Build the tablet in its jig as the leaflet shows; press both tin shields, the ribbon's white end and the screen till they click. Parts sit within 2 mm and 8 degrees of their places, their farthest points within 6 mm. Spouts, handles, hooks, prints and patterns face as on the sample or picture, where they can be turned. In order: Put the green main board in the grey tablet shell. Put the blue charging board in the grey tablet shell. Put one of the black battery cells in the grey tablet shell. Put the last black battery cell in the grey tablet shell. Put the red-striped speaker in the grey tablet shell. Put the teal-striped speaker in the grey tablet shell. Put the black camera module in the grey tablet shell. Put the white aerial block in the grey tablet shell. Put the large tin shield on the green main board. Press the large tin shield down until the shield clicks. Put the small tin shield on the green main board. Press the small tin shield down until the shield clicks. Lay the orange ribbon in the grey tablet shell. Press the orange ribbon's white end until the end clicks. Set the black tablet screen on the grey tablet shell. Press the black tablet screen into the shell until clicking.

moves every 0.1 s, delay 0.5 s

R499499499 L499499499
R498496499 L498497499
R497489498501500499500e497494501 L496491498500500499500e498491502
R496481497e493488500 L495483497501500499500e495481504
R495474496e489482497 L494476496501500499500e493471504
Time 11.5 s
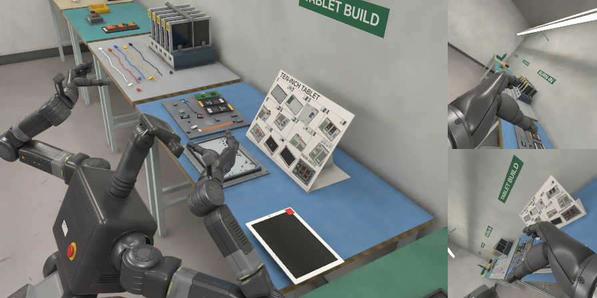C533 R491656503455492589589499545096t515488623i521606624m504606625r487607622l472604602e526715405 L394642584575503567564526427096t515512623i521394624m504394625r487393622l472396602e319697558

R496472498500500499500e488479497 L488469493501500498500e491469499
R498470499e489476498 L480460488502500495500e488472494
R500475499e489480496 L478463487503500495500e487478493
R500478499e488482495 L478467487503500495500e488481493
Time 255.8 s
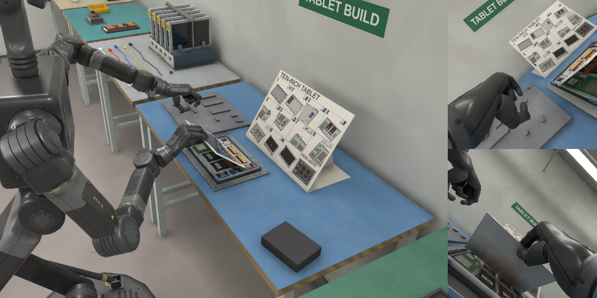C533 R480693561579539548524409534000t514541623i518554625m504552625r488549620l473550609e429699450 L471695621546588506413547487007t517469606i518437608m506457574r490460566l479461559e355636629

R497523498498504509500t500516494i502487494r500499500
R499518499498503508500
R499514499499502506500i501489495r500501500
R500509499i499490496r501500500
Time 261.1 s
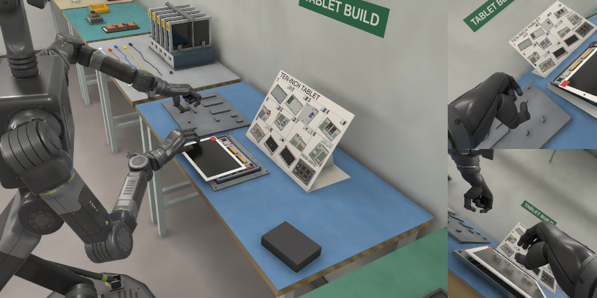C533 R474696565562546563527412539015t515531624i521561625m504562625r487562622l473564609e433698445 L471695621546588506413547487007t517469606i518437608m506457574r490460566l479461559e355636629

R528507493488485505500 L498501487501503499500
R530507488487488506500 L496505473501505499500
R532506483485490507500 L494507458500506498500
R534506479484493508500 L492510448500505498500
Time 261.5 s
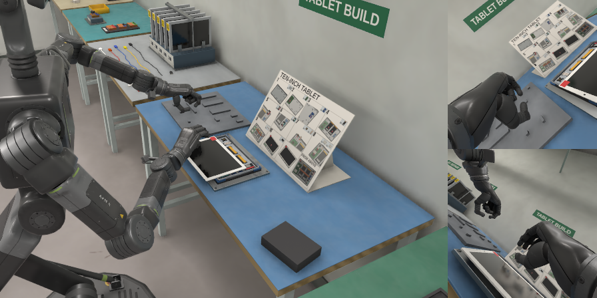C533 R481697569545549575514414548015t515531624i521561625m504562625r487562622l473564609e445690444 L471695621546588506413547487007t517469606i518437608m506457574r490460566l479461559e355636629

R536504475483496509500 L491510445
R535502472483499509500 L492510445500499500500
R536498469483501509500 L492509445500496501500
R530497473486502508500 L493508454500495501500
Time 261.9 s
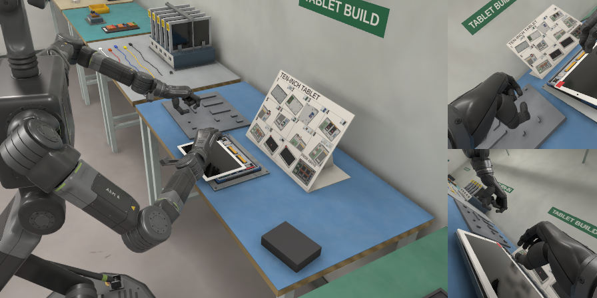C533 R491701566527564572509424564015t515531624i521561625m504562625r487562622l473564609e459678441 L470696614547588505412548491007t517469606i518437608m506457574r490460566l479461559e355638629

R520497481491502506500 L495505469500496502500
R509499489495501503500 L497502484
L498500493500499501500
R500499499
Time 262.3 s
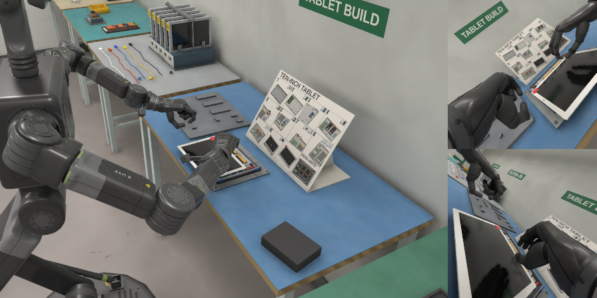C533 R505703556515581556513442580015t515531624i521561625m504562625r487562622l473564609e472656438 L467700593549587504413549493007t517469606i518437608m506457574r490460566l479461559e358648627

hold
hold
hold
hold
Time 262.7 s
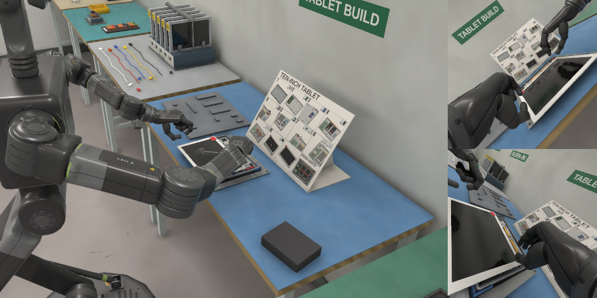C533 R512703548510588546519453586015t515531624i521561625m504562625r487562622l473564609e475650437 L465703582547588506412547489007t517469606i518437608m506457574r490460566l479461559e360655624

hold
L499498498
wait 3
Lt501499500i500499501
Lt517491503i499489507m500500509r500500502
Lt538475498i498459510m498482538r499497523l500501509
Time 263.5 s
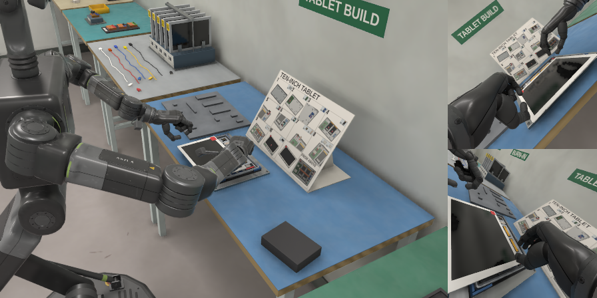C533 R512703549510588546519453586015t515531624i521561625m504562625r487562622l473564609e475650437 L465703581546588506412547488007t517469606i518437608m506457574r490460566l479461559e360655624

Lt545458486i504435498m497435550r495465552l495489533
Lt531447473i506435482m498401524r492412541l485452543
Lt503448467i509460480m500408489r493403510l480423521
Li507484488r497433484l484432497
Lt492484486i504499499m501489492l492468488
Lt495500501i497516514m500513510r500494495l498492493
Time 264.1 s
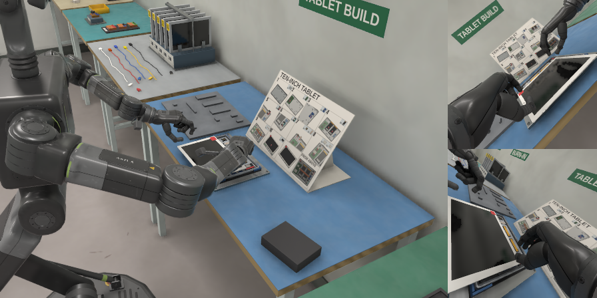C533 R512703549510588546519453586015t515531624i521561625m504562625r487562622l473564609e475650437 L465703581546588506412547488015t553448606i516398619m504440614r489457592l480462571e360656624

Lt496517510i491546527m499558521r501523513l501509506
Lt487532515i491575525m501594494r504575510l509544511
Lt476543508i496572512m502586459r507595475l517572488
Lt471542497i500551499m502548454r506570449l516563463
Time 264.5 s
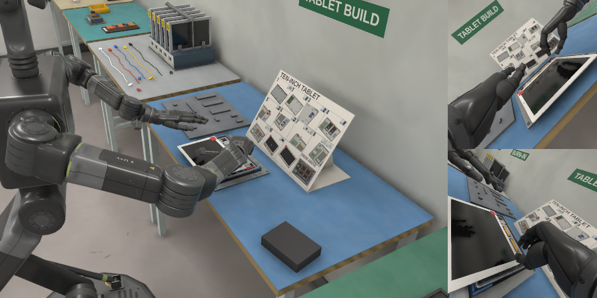C533 R512703549510588546519453586015t515531624i521561625m504562625r487562622l473564609e475650437 L465703581546588506412547488029t559397574i526358599m504350605r483362604l459385593e360656624

Lt478529496i501523496l514530458
Lt488515496i500509498m501502493l506505478
Li500504499m500501494r500500495l501500492
Rt502501500i500502500 Lt498502499i500502499m500500495
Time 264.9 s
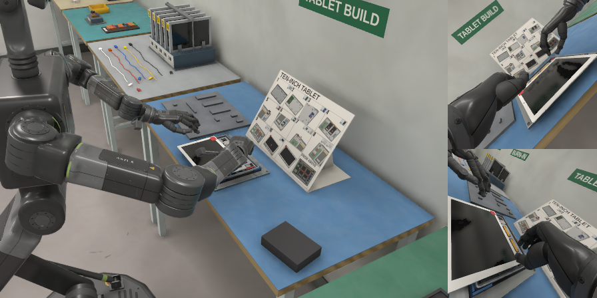C533 R512703549510588546519453586015t515531624i521561625m504562625r487562622l473564609e475650437 L465703581546588506412547488000t545426587i516428629m505444606r486433613l464431603e360656624

Rt520509499i501514502m500508503r500503501l500501500 Lt498502499i500501500
Rt542526489i503547496m500527506r499516503l497508501 Lt499501499
Rt548543474i504567482m500568494r497546500l492524499 Lt499500499
Rt530553460i504563472m501578477r496569484l489543489 Lt499500499
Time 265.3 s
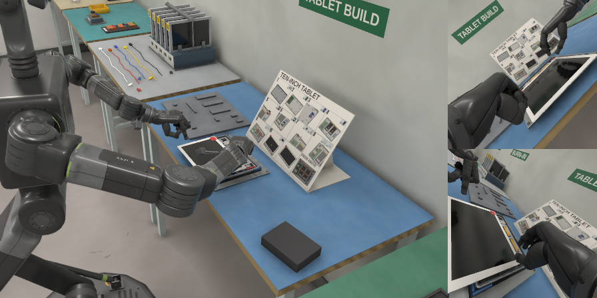C533 R512703549510588546519453586015t515531624i521561625m504562625r487562622l473564609e475650437 L465703581546588506412547488000t524454582i517451625m506457578r490460567l478461562e360656624

Rt499551458i502534479r497561475l488547478
Rt493531473i501513489r499533481l495531482
Rt495512488i500504496m500509491l499512490
Rt498498502i496488511m499492506r500501499l500503497
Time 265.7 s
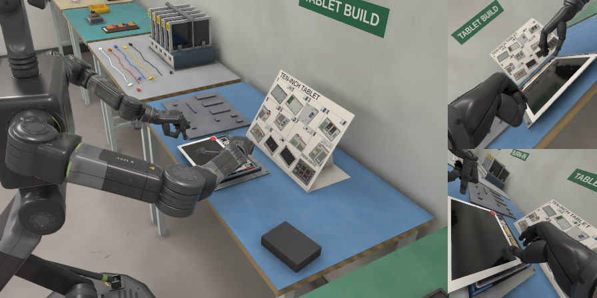C533 R512703549510588546519453586030t555553615i524605623m504593631r486580625l470573610e475650437 L465703581546588506412547488000t522456581i517452625m506456574r490460566l478461560e360655624

Rt495484511i491457526m499449521r501474514l501488507
Rt485470513i492425526m500406501r504424509l508451513
Rt474459506i495427513m502408462r506406473l516425489
Rt469458497i499449499r506431452l515437464
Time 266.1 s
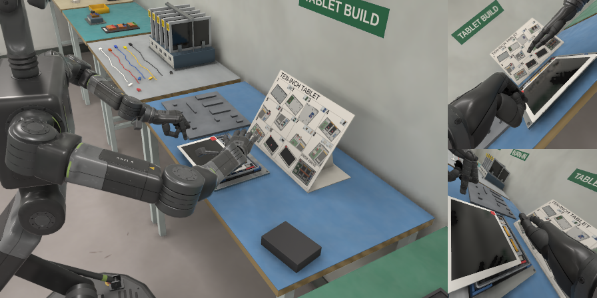C533 R512703549510588546519453586029t561601575i526640601m505650606r483640603l460618590e475650437 L465703581546588506412547488000t521456581i517452625m506456574r490460566l478461560e360656624

Rt477470493r503474457l514470461
Rt487485496m501498492l506495477
Rt494495497i501496499m501498497r500499493
R499500499t497498498m500500496r500500496l500500496 L500500499
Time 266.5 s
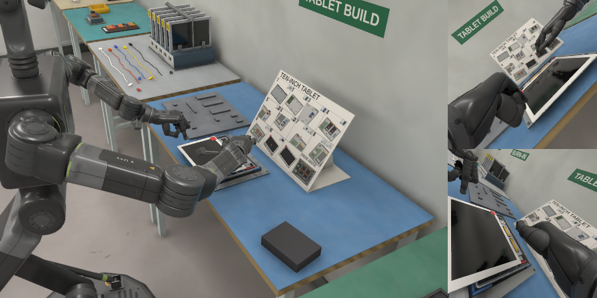C533 R512703549510588546519453586000t545575588i517573629m504559609r487566612l464568602e475650437 L465703581546588506412547488000t521456581i517452625m506456574r490460566l478461560e360656624

R500504499 L500504499e502500500
R500509499 L499509498
R500513499 L500513498
R500515500 L499515499
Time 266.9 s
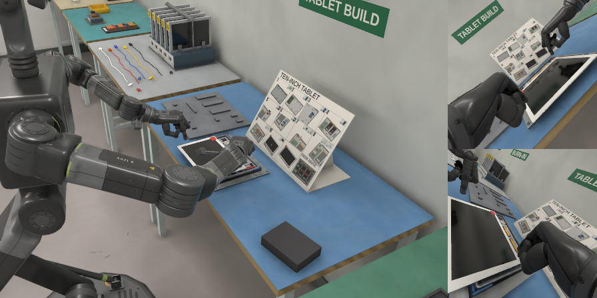C533 R512703549510588546519453586000t522546582i517549625m506543578r490540569l478538562e475650437 L465703581546588506412547488000t521456581i517452625m506456574r490460566l478461560e360656624

R500513500 L499513499
R500509500 L499510499
R500506499 L500506498
R500504499 L501503499
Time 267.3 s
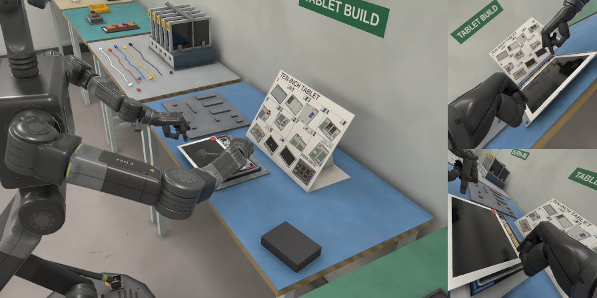C533 R512706549510588546519453586000t521544580i518548625m506543575r490540566l478539560e474653438 L465706581546588506412547488000t521456581i517452625m506456574r490460566l478461560e361657624

R502502500 L502501501
R505502502 L505501504
R508502505i499500500 L510501507i500501500
R510502506 L512500508
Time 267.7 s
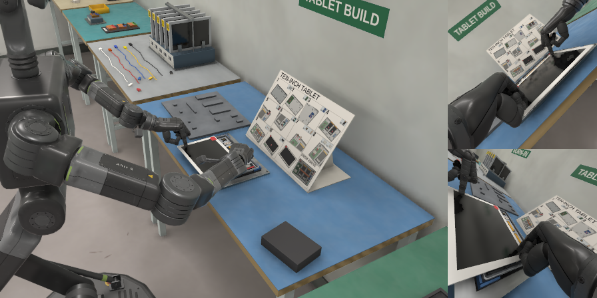C533 R513711549510588546519453586000t521544580i518548625m506543575r490540566l478539560e472658439 L465711581546588506412547488000t521456581i517452625m506456574r490460566l478461560e361660623

R509502505 L510500507500500500500
R506501503 L507500505
Li500499500
hold
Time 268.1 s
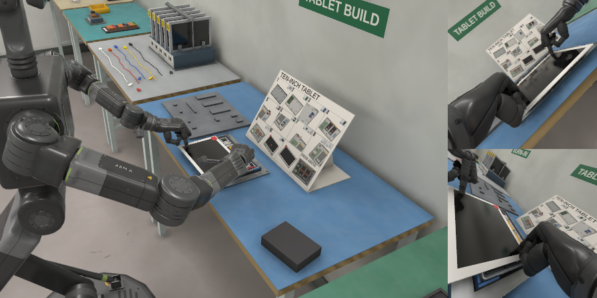C533 R514711550510588546519453586000t521544580i517548625m506543575r490540566l478539560e471660442 L467711582547588506413547488000t521456581i517452625m506456574r490460566l478461560e361660622

hold
R503502500 L503501501
R506502501e499501507 L506501502i499497501
R509503502e499501511 L509501503
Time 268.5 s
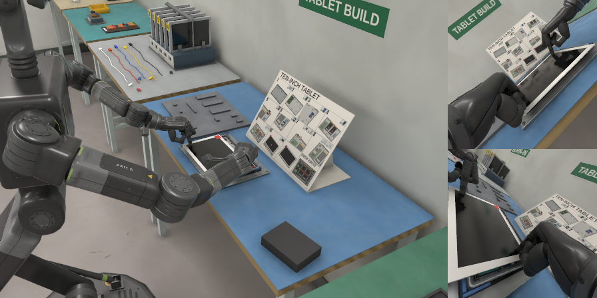C533 R517711552510588546519453586000t521544580i517548625m506543575r490540566l478539560e471661445 L470711585547588506413547488000t521456580i517454624m506456574r490460566l478461560e363660622

R512503503 L510501504
R512503504 L511501505i499496501
R510503504 L511501505
R508503503 L508501504
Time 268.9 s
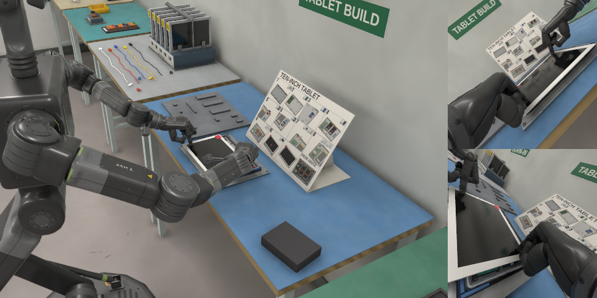C533 R518711552510588546519453586000t521544580i517548625m506543575r490540566l478539560e470661446 L471711585547588506413547488000t521456580i518455624m506456574r490460566l478461560e363660622

R506503501 L506501502i499496501
R506502497 L505501498
R507502494 L506501495
R507502492 L506501493
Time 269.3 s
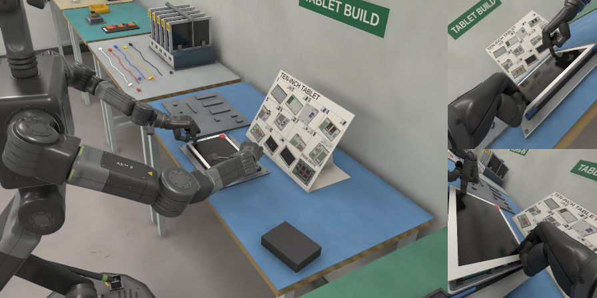C533 R522711554510588546519453586000t521544580i517548625m506543575r490540566l478539560e470661452 L475711587547588506413547488000t521456580i517453624m506456574r490460566l478461560e366661622

R506502491 L506502492
R505502491 L504502492
R503503493 L503502494i499494502
R501503495 L500501495
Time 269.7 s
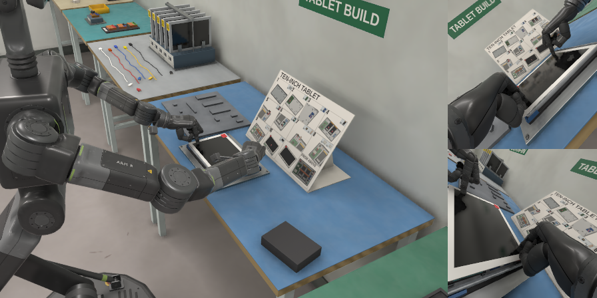C533 R524711554510588546519453586000t521544580i517547624m506543575r490540566l478539560e469661454 L477711587547588506413547488000t521456580i518454624m506456574r490460566l478461560e367662621

R498502497 L498501497i499494502
L498501499i499496501
R499502498500500500500i500497499 L499501499i500498500
R500502498i501496499 Li500498500
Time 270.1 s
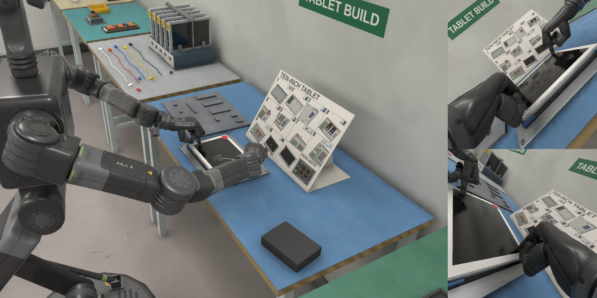C533 R525711552510588546519453586000t521544580i517550625m506543575r490540566l478539560e469662452 L478711585547588507413547488000t521456580i517453624m506456574r490460566l478461560e369664620

Ri501495498 Li499497501
Li500500501
R500504498 L500502499i500501500
R500506498i500497499 L500505499i500501500
